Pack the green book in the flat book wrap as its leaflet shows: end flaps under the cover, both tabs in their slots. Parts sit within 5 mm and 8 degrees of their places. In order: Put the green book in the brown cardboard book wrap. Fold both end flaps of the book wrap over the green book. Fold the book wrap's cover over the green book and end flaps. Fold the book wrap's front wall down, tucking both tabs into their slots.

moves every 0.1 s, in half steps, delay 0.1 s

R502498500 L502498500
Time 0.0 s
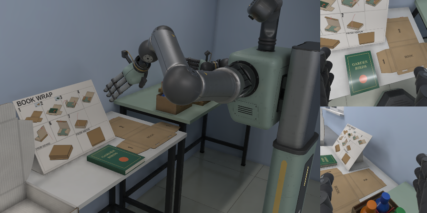C520 R536605682405508471470469590126t500425645i523574647m500574647r477574647e655647676 L472599566461575554576492565126t500576645i523426647m500426647r477426647e518563458

R502496500 L502496500
R502488500e500490500 L502490500e500490500
R502478500e500480498 L503478497e502478500
R504468499e500470498 L503468497e500470500
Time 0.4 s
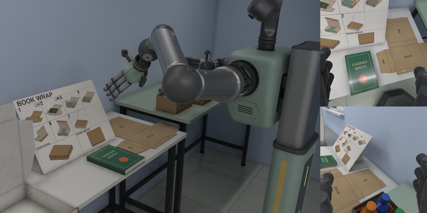C520 R536604682405508471470469590126t500425645i523574647m500574647r477574647e655646676 L472598566461575554575492565126t500576645i523426647m500426647r477426647e517562458

R504462499e500462500 L504462499e496464501
R502454500e499456504 L502454500e495460503
R502448500e498454507 L502448500e493460504
R502450500e497456505 L502450500e495462503
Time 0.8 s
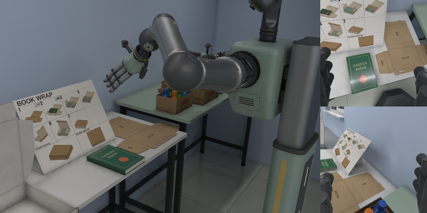C520 R536595682405508471470469590126t500425645i523574647m500574647r477574647e655638676 L472588566461575554576492565126t500576645i523426647m500426647r477426647e517554458

R502454500e499458502 L502454500e498460500
R502458500e500460500 L502458500e498460500
R502458500e500460500 L502458500e498462500
R502460500e500460498 L502458500e498460500
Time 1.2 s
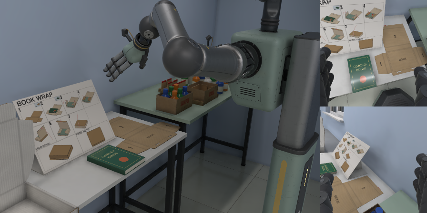C520 R536585682405508471470469590126t500425645i523574647m500574647r477574647e655628677 L472579566461575554576492565126t500576645i523426647m500426647r477426647e517545458

R502460500e500460498 L503458497e500460500
R502456500e500458500 L503456497e500458500
R504454499e500458502 L502456500e498460500
R504458499e500460500 L502458500e498460500
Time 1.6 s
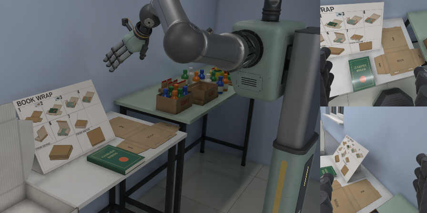C520 R536577682405508471470469590126t500425645i523574647m500574647r477574647e655619677 L472571566461575554575492565126t500576645i523426647m500426647r477426647e517536458

R502462500e500462498 L502462500e498462500
R502460500e500460498 L502460500e498462500
R502458500e500458500 L504458499e498460500
R502454500e499458502 L503454497e498458500
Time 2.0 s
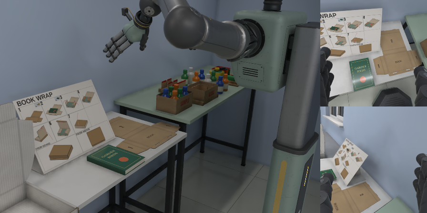C520 R536567682405508471470469590126t500425645i523574647m500574647r477574647e655610677 L472561566461575554576492565126t500576645i523426647m500426647r477426647e517527458

R504456499e498458500 L503456497e498460500
R504458499e500458498 L502458500e498458500
R501458498e500458500 L502456500e498456500
R502458500e500460500 L502458500e498460500
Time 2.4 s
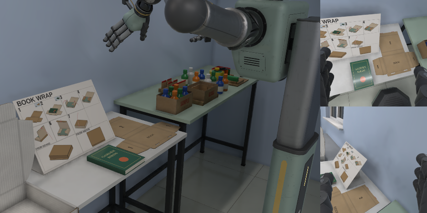C520 R536557682405508471470469590126t500425645i523574647m500574647r477574647e655601677 L472551566461575554576492565126t500576645i523426647m500426647r477426647e517518458

R502458500e500460500 L502458500e498460500
R502462500e501460498 L504462499e500460500
R504470499e502464493 L503470497e503460497
R504480499e501476494 L503480497e503472497
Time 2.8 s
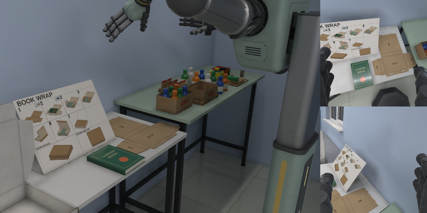C520 R536550682405508471470469590126t500425645i523574647m500574647r477574647e655592676 L472544566461575554576492565126t500576645i523426647m500426647r477426647e517508458

R504490499 L503490497e500490500
R502496500 L502496500e498500500
hold
hold
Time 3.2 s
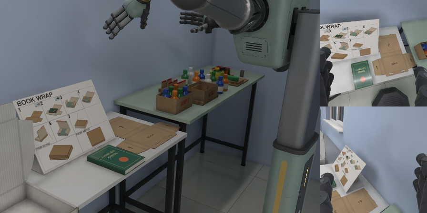C520 R536548682405508471470469590126t500425645i523574647m500574647r477574647e655589676 L472541566461575554576492565126t500576645i523426647m500426647r477426647e518505458

hold
hold
B502501506
B508504520
B514508536
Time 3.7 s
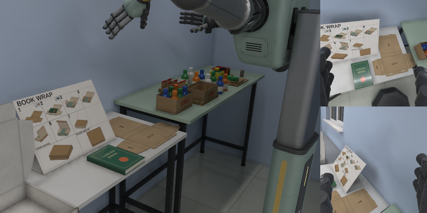C520 R535547681405508471470469590126t500425645i523574647m500574647r477574647e654589676 L472541565461575554575492566126t500576645i523426647m500426647r477426647e518504457

B519512550
B523514560
B525515567
B526516568
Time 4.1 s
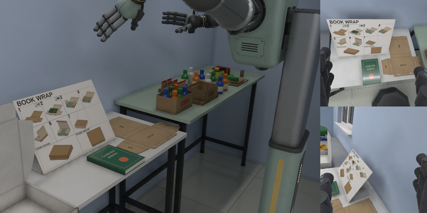C520 R511548670410508457457469585126t500425645i523574647m500574647r477574647e629589681 L465541546454575547565493575126t500576645i523426647m500426647r477426647e525505446

B525516566
B522514559
B517511548
B512507534
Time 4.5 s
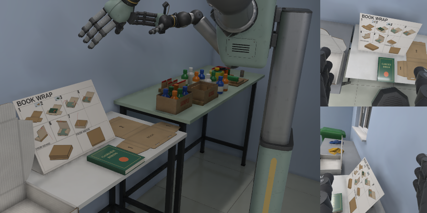C520 R479548648420508440441469575126t500425645i523574647m500574647r477574647e594589683 L458541517445575538549492587126t500576645i523426647m500426647r477426647e539504431

B507504519
hold
hold
hold
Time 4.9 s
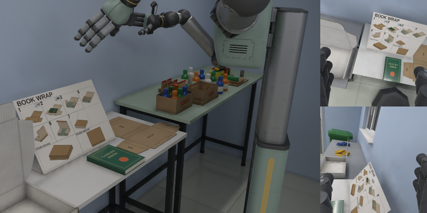C520 R470547639424508435436469571126t500425645i523574647m500574647r477574647e582589682 L458541507443575534543492590126t500576645i523426647m500426647r477426647e544504427

hold
hold
hold
Lt500504498i500495498m500495498r500495498
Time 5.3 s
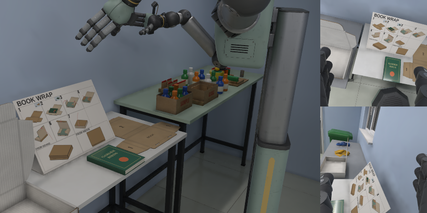C520 R471547640424508435436469571126t500425645i523574647m500574647r477574647e582589682 L458541508443575534543492590126t500576645i523426647m500426647r477426647e544505427

Lt500514492i500486493m500486493r500486493
Lt500522484i500479487m500479487r500479487
Lt500523482i500480487m500480487r500480487
Lt500518485i500482487m500482487r500482487
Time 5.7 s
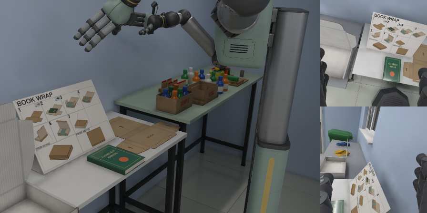C520 R470547640424508435436469571126t500425645i523574647m500574647r477574647e582589682 L458541508443575534543492590126t500585640i523415641m500415641r477415641e544504427

Li500489492m500489492r500489492
Li500494495m500494495r500494495
hold
Lt500501499
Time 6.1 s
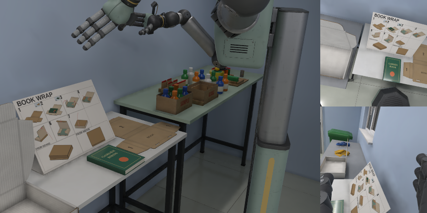C520 R470547640424508435436469571126t500425645i523574647m500574647r477574647e582589682 L458541508443575534543492590126t500602626i523398629m500398629r477398629e544505427

R504500499
R501502494502498500500
R497504486504498501500
R493506479506496501500
R493510471508494500500
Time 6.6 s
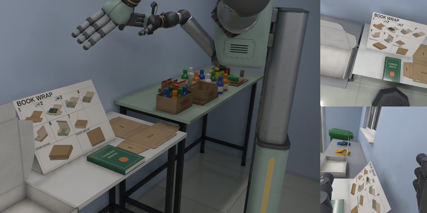C520 R470548638425509435436468570126t500425645i523574647m500574647r477574647e581589682 L458541508443575534543492590126t500602625i523398629m500398629r477398629e543505427

R491514463510494500500
R490518457513492501500
R490522451515490501500
R489526447518490500500e470486511
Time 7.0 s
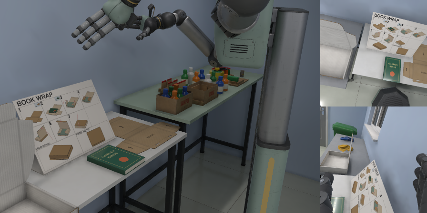C520 R468551631427513432433464565126t500425645i523574647m500574647r477574647e576588682 L458541508443575534543492590126t500602625i523398629m500398629r477398629e543505427

R490530441521488501500e466484514
R494534440523486503500e464484511
R497540437525486502500e461484507
R499546435529484501500e459480508
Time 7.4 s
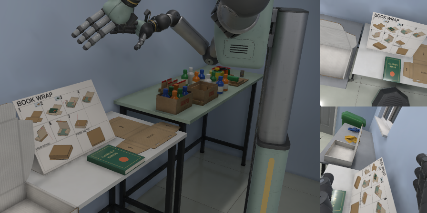C520 R465558619433523429428455553126t500425645i523574647m500574647r477574647e569585684 L458541508443575534543492590126t500602625i523398629m500398629r477398629e543505427

R503552436529484501500e459478508
R507560437529482501500e458480506
R514566437529482499500e458480504
R518572438530482497500e457478502
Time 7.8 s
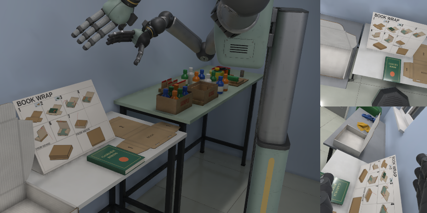C520 R465571603443539428423444530126t500425645i523574647m500574647r477574647e560581686 L458541508443575534543492590126t500602625i523398629m500398629r477398629e544505427

R523578443530482495500e457478500
R529584448530482495500e459478500
R535588457532480494500e459478500
R538590468532480496500e461476499
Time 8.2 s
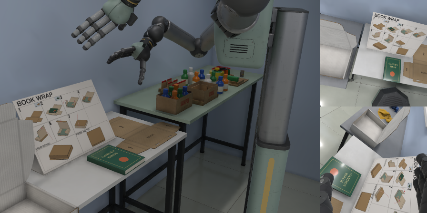C520 R469589590454557432419442506126t500425645i523574647m500574647r477574647e552577686 L458541507443575534543492590126t500602625i523398629m500398629r477398629e544504427

R542594477534480496500e461474501
R545594489536482495500e463474499
R547594499534482496500e467474498
R549594509534484494500e468476497
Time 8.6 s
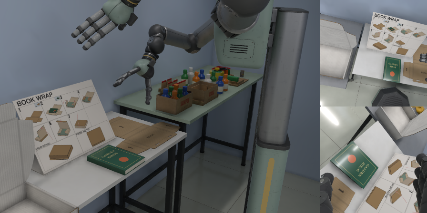C520 R478610584465574443418446479126t500425645i523574647m500574647r477574647e543571686 L458541507443575534543492590126t500602625i523398629m500398629r477398629e544504427

R551594516533486492500e468478495
R551590525531486492500e468478495
R550586535532486494500e470478495
R548578544532486494500e474478494
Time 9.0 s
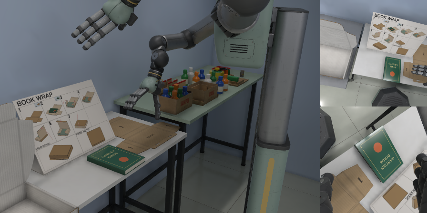C520 R488631588475588460420458458126t500425645i523574647m500574647r477574647e537566685 L458541507443575534543492590126t500602625i523398629m500398629r477398629e544504427

R545572551532486494500e474478494
R541568560530488497500e476476495
R538560563528490497500e479478497
R534550564526490498500e481478496
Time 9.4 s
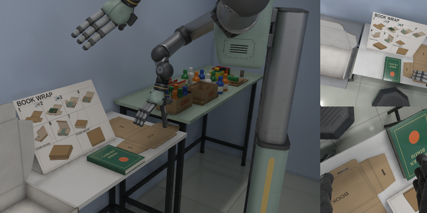C520 R498648599481596479424472442126t500425645i523574647m500574647r477574647e532562684 L458541507443575534543492590126t500602625i523398629m500398629r477398629e544505427

R530544563526490498500e483482496
R525536562522492497500e485482496
R522530558520492497500e487484499
R519524553518494500500e489488498
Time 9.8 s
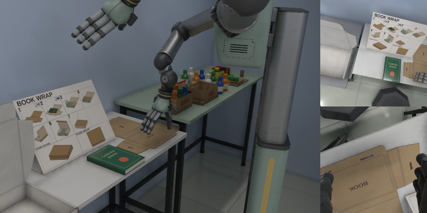C520 R504658613483599496428485432126t500425645i523574647m500574647r477574647e529557684 L458541507443575534543492590126t500602625i523398629m500398629r477398629e544504427

R515518546516496500500e489490497
R513514538512496499500e493492498
R509508529508496500500e496492499
R507506521506498501500
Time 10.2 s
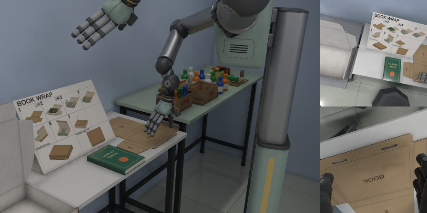C520 R507663624484598507431494428126t500425645i523574647m500574647r477574647e527555684 L458541507443575534543492590126t500602625i523398629m500398629r477398629e544504427

hold
R503500503
hold
hold
hold
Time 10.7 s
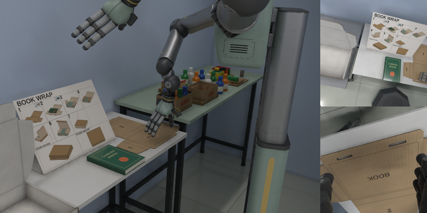C520 R507664626483598510431496427126t500425645i523574647m500574647r477574647e527555684 L458541507443575534543492590126t500602625i523398629m500398629r477398629e544504427

hold
R504498501
hold
R504498501
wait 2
R502500501
hold
L501502504505496497500
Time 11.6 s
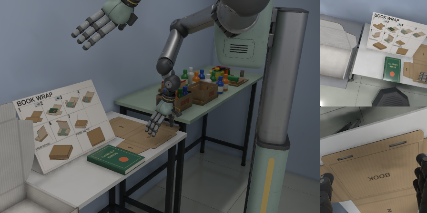C520 R508664626483598510431496427126t500425645i523574647m500574647r477574647e527555684 L458541507443575534543492590126t500602625i523398629m500398629r477398629e544504427

L498508507511492493500
L494514510516490488500e480520501
L490518511520486483500e471530501
L487526515526480479500e467536502
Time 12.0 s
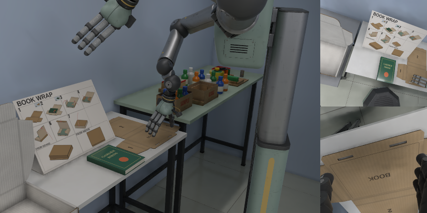C520 R508664626483598510431496427126t500425645i523574647m500574647r477574647e527555684 L457544509446575537536481591126t500602625i523398629m500398629r477398629e542506427

L487532522529476474500e464538503
L486538528532474470500e458542504
L485548532534470463500
L483552541537468456500
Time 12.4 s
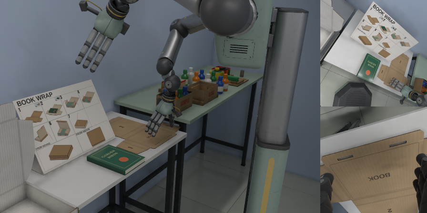C520 R508664626483598510431496427126t500425645i523574647m500574647r477574647e527555684 L453552514454576546513454588126t500602625i523398629m500398629r477398629e535514428

L485562549535466450500e441558518
L487570555532464447500e438554525
L489574564530462443500e436550532
L497582573526460438500e428554542
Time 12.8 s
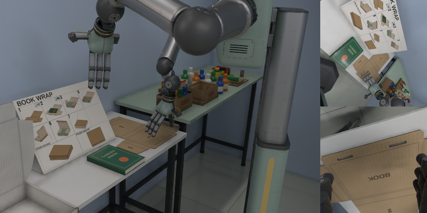C520 R508664626483598510431496427126t500425645i523574647m500574647r477574647e527555684 L449566525470577557469436570126t500602625i523398629m500398629r477398629e522525431

L503586580519460436500e429554548
L510592584515460433500e427550557
L519594586508460430500e425544565
L528596588500460430500e429540571
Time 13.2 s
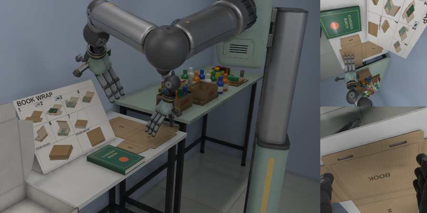C520 R508664626483598510431496427126t500425645i523574647m500574647r477574647e527555684 L449586543492577563422456544126t500602625i523398629m500398629r477398629e507537441

L533596587490460434500e432534576
L541600583483460436500e434528584
R502498501 L545598574476460442500e439520587
L549594564471460447500e444516590
